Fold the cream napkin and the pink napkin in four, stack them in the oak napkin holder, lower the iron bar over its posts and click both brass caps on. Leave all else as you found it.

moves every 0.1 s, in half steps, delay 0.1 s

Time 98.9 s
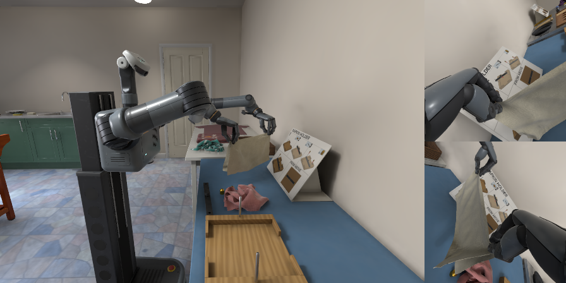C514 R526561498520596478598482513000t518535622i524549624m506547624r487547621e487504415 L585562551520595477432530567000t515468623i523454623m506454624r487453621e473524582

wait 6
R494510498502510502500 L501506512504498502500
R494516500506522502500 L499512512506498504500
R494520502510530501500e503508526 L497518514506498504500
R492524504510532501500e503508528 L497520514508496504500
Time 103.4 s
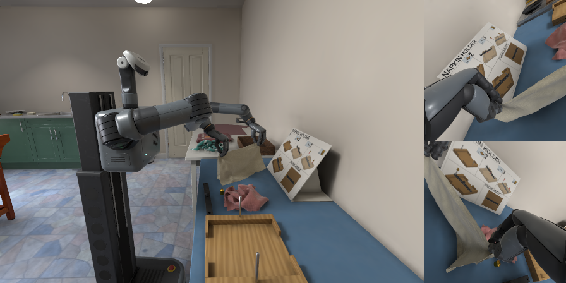C514 R514582513507599492591491460000t518535622i524548624m506547624r487547621e487513439 L572582566508599492428511568000t515468623i523454623m506454624r487453621e465526589

R447522565504484506500 L449522565504500506500
R449530563504482506500 L449528567506500506500
R451538559506484506500e492538536 L451536563506500506500
R453546557506484508500e494552532 L455544558506500506500
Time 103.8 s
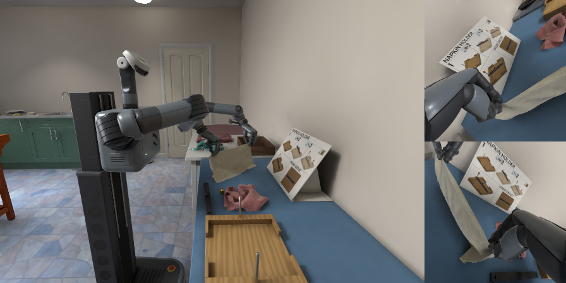C514 R503586527504600495595495470000t518535622i524548624m506547624r487547621e484516449 L561587580504600495427506568000t515468623i523454623m506454624r487453621e457524593

R459556550508486508500e497570522 L461554552508500506500
R464566544510486507500e499586516 L466564546508500508500
R468572536511488509500e496590508 L470572542511500509500
R471576530511490509500e494578502 L476576535512500509500
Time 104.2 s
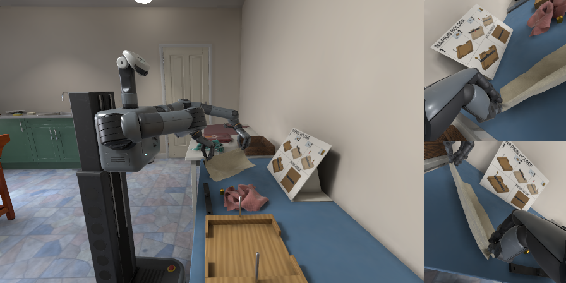C514 R494598539499600501598501479000t518535622i524548624m506547624r487547621e483530455 L552598591500600500427499568000t515468623i523454623m506454624r487453621e453526595

R477574523511492509500e492564502 L481572527511500509500
R483566517510492507500e494556496 L487564519508500508500
R488544509e496540494 L493540512506500504500
L496518504
